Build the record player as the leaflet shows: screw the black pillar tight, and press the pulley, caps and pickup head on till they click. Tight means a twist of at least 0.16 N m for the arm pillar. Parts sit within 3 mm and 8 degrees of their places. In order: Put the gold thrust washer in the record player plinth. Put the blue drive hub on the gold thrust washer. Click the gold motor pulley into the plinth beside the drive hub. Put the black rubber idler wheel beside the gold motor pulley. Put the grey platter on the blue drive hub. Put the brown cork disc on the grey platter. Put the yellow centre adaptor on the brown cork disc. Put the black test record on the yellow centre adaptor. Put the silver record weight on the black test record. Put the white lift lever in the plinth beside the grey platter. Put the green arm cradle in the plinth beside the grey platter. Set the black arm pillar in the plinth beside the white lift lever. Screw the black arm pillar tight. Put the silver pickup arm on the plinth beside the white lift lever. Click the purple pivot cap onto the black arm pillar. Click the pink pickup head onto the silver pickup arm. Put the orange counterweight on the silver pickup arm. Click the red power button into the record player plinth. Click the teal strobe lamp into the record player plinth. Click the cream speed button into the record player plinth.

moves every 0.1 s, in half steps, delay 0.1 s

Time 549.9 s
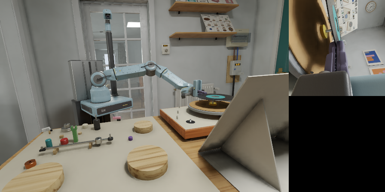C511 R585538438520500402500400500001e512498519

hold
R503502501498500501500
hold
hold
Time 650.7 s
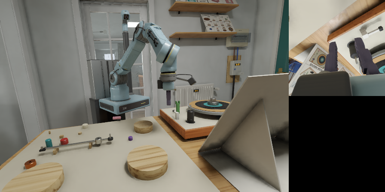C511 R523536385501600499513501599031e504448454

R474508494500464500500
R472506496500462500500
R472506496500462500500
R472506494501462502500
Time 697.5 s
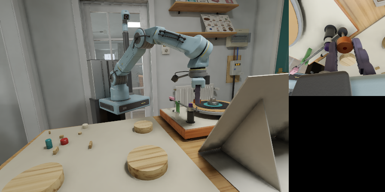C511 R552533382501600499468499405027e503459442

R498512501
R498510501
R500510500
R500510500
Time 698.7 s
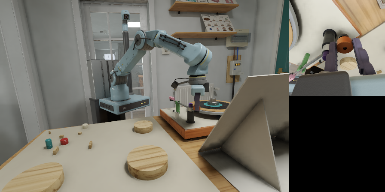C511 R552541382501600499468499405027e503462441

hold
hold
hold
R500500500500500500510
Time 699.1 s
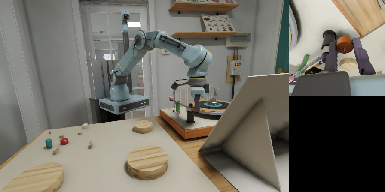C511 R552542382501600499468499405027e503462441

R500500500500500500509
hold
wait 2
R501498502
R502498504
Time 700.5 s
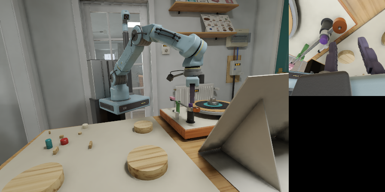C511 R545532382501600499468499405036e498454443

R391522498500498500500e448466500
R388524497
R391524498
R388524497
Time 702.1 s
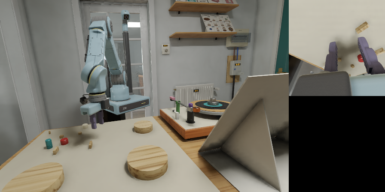C511 R445553380500600499471499404036e443444435

R393524497
R393524497
R412520497
R435514499
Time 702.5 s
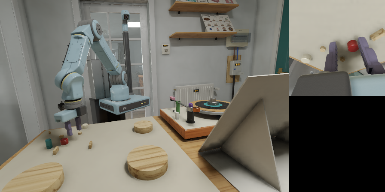C511 R422559379500600500472499404036e429449433

R465506499
hold
hold
hold
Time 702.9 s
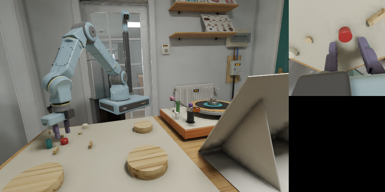C511 R416560379500600499472499404036e426450433

hold
hold
R500512500
R498522501
R497532499
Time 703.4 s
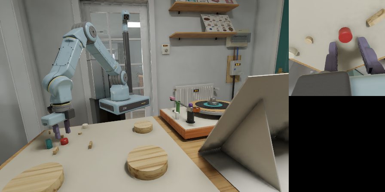C511 R416561379500600499472499404036e426451433

R497534499
R499528498
R499518498
R500508496
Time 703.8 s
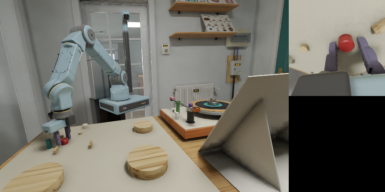C511 R415568379500600500472500404036e425455430

R499502498
R500500500
R500500500500498500464
hold
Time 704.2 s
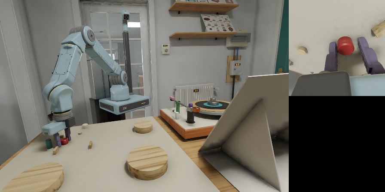C511 R415568378500600499472499404036e425456429

R500500500
hold
hold
hold
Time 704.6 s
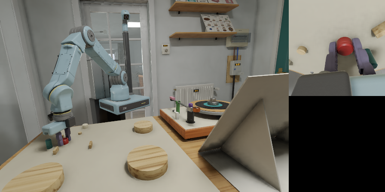C511 R415568378500600500473499404027e425456429

hold
hold
R500472500
R505448502
R531444513
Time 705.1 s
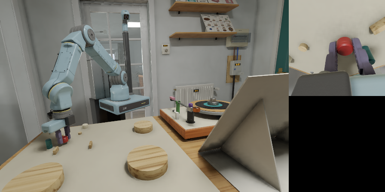C511 R415563379500600499472499404027e425452432

R563456526500496500500
R584468536500492500500
R595476541500492500500
R599482541500494500500
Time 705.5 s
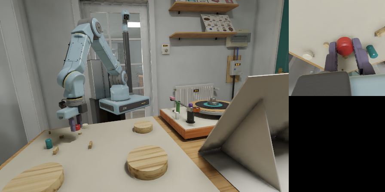C511 R429556385500600499476499403027e432444436

R602482542500494500500
R599482541502492499500
R599482541502492499500
R599482541500492500500
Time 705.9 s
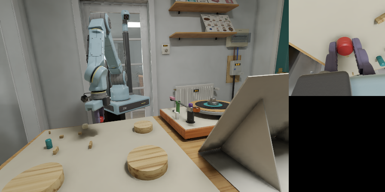C511 R454551395500600499482499402027e448436443

R600482543500492500500
R603482544500492500500
R599482541500494500500
R599482541502494499500
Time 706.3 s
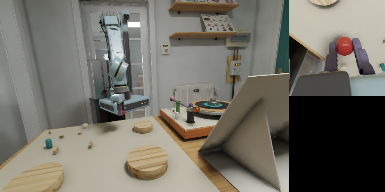C511 R476548404500600498487498401027e461431450

R602482542502492499500e558488530
R600484543500492500500
R599484541500492500500
R599482541500492500500
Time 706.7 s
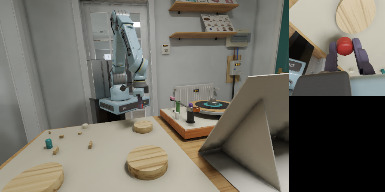C511 R498544413500600499493499400027e473429456

R602482542500492500500
R599482541500494500500
R599484541502494499500
R599484541502492499500
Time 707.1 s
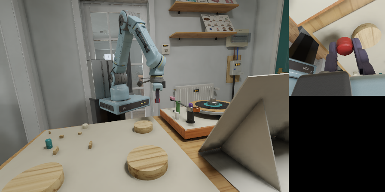C511 R520540422500600499498499400027e483429462

R602486542500492500500
R603490544499492498500
R603496544499492498500
R602504542500492500500
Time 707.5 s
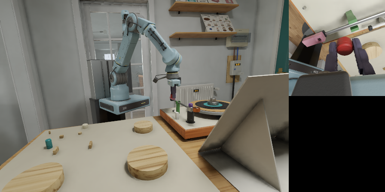C511 R543538432501600499505499400027e494432467

R601510540500494500500
R599514541500494500500
R600514543500492500500
R602514542500492500500
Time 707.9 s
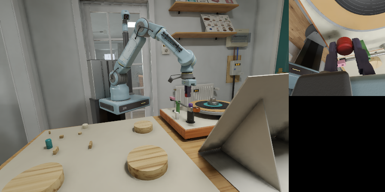C511 R562540440500600499509499400027e504437469

R602514542499492498500
R600514543499492498500
R603514544500492500500
R602514542500494500500
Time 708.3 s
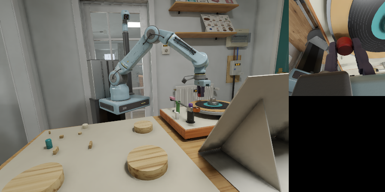C511 R587543450500600499516499401027e521451473

R602514542499494498500
R599516541499492498500
R591522538500492500500
R565530527
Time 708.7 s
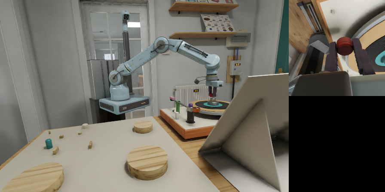C511 R608546459500600499521499402027e535467478

R537532515501498497500
R515520505
R504504500500500500500
R500500500
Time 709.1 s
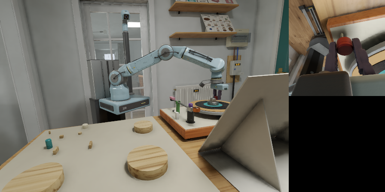C511 R613550461501600500522499402027e538474480

hold
hold
R500504500
R499508503
R499510503
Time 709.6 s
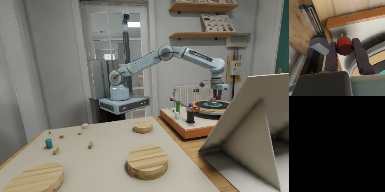C511 R613551461501600499522499402027e538474480

R499510503
R499512503
R499512503
R500512500
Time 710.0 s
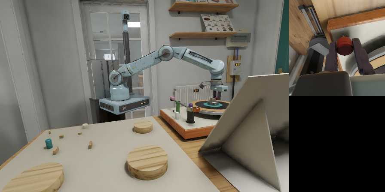C511 R613553461501600499522499402027e539475480

R500512500
R500512500
R500512500
R500510500
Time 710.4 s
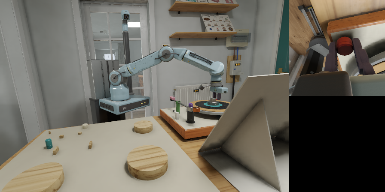C511 R613556461501600499522499402027e539477479

R500510500
R500510500
R500512500
R500516500
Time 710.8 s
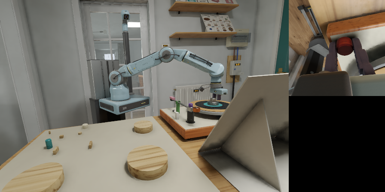C511 R613558461501600499522499402027e540477479

R500520500
R500524500
R502502499
hold
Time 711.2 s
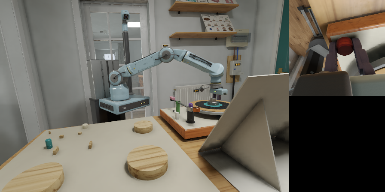C511 R613558461501600499522499402027e540477479

hold
hold
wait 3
R500500500500500500500
hold
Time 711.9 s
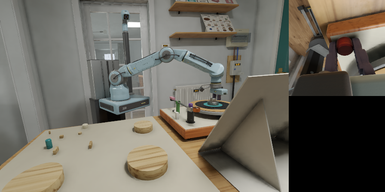C511 R613558461501600499522499402027e540477480

hold
hold
R500500500500500500510
R500500500500500500509
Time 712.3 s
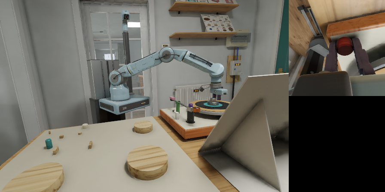C511 R613558462501600499522499402029e540477479

hold
hold
hold
R500500500
R501500502
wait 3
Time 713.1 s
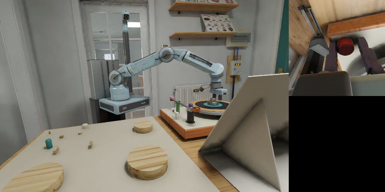C511 R613558462501600499522499402036e540477480

R498466501
R493434499500500500491
R469434487
R441456473500504500500
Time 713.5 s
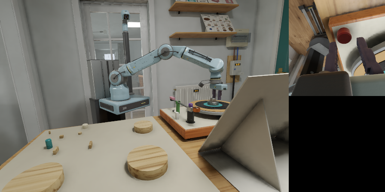C511 R610548461501600499522499402027e536469480

R417472463500506500500
R406480461501506502500
R403486458501506502500
R402488456500508500500
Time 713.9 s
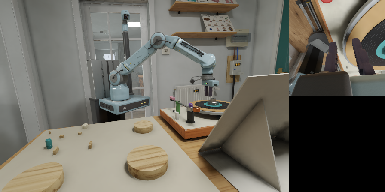C511 R593543454501600499518499402027e527456476

R402486456500508500500
R403486458500506500500
R402486456501506502500
R403486458501506502500
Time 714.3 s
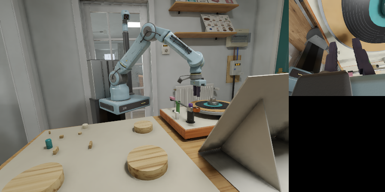C511 R569540443501600499512499401027e510441470

R403486458500508500500
R399488455500508500500
R399492455500506500500
R402496456501506502500
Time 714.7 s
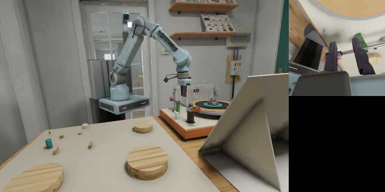C511 R547538434501600499507499400027e496433467

R403502458501506502500
R402508456500508500500
R404510456500508500500
R402512456500506500500
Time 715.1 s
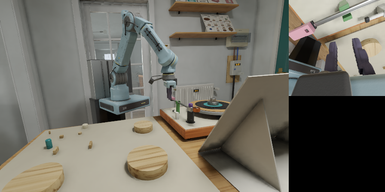C511 R526539424501600499501499400027e485430463

R403514458500506500500
R403514458500508500500
R402514456500508500500
R399514455500506500500
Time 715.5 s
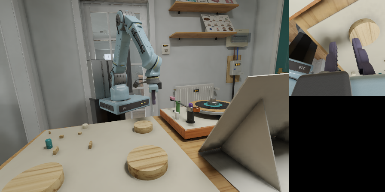C511 R504542415501600499496499400027e475429457

R400514457501506502500
R402514456499508503500
R401514454498508501500
R402514456500506500500
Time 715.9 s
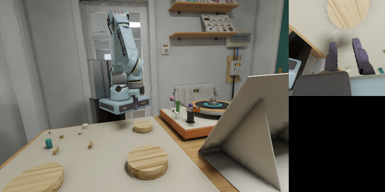C511 R483545405500600499491499400027e464431451

R400514457500506500500
R403514458500506500500
R403512458500508500500
R402514456500508500500
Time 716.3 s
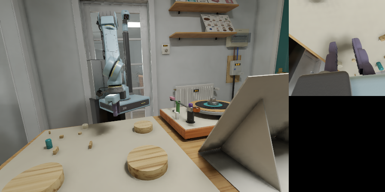C511 R461548396500600499486499401027e452434445

R402514456500506500500
R403514458500506500500
R403514458500508500500
R402514456498508501500
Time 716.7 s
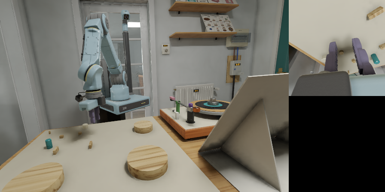C511 R440551387500600500480500402027e439440440

R402516456498506501500
R402514456500506500500
R403514458500508500500e453540476
R405514459500508500500
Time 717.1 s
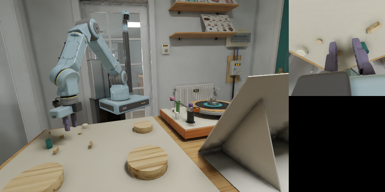C511 R418554377500600499475499403027e427448435

R421512466498506501500
R439510473498504501500
R466504486
hold
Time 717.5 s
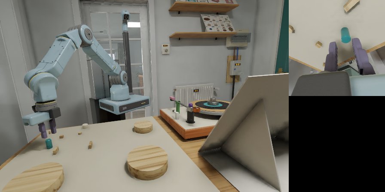C511 R405556372500600499472499404027e421453432

R500500500
hold
hold
hold
R500508500
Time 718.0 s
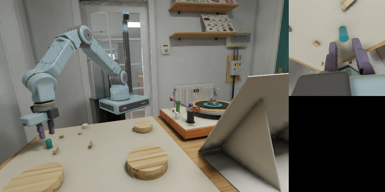C511 R405556371500600499472499404027e420454432

R499520498
R497538499
R497548499
R499540498
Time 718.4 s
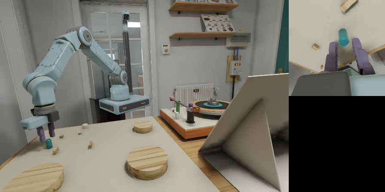C511 R404561371500600499472499404027e420457430

R500522496
hold
hold
R500500500500500500473
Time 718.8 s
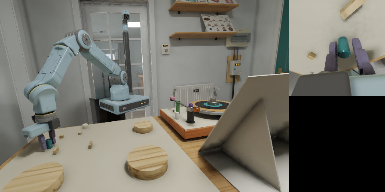C511 R404567371500600499472499404027e419460428

hold
hold
hold
hold
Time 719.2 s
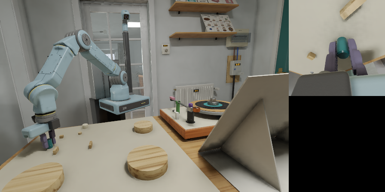C511 R404567371500600499472499404019e419461428

hold
hold
hold
R500472500
R504446500
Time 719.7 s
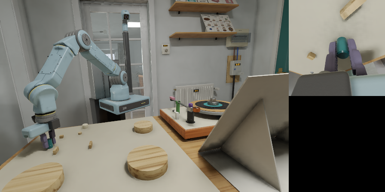C511 R404565371500600499472499404019e419459429

R532442504
R565458505
R591470506
R603478507
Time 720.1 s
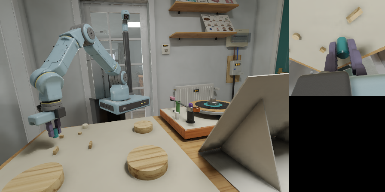C511 R417554372500600499472499404019e427451432

R608482509
R608482509
R607480508500498500500
R607480508
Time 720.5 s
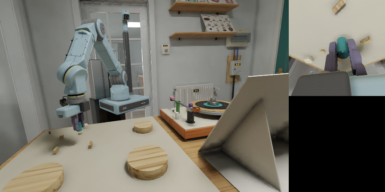C511 R440550373500600498473498404019e441445434

R608482509
R608482509
R608482509
R610482509502498499500
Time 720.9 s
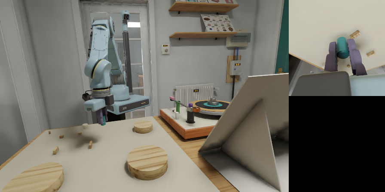C511 R461547375500600499473499404019e451443436

R609482507
R607482508
R608482509
R608482509
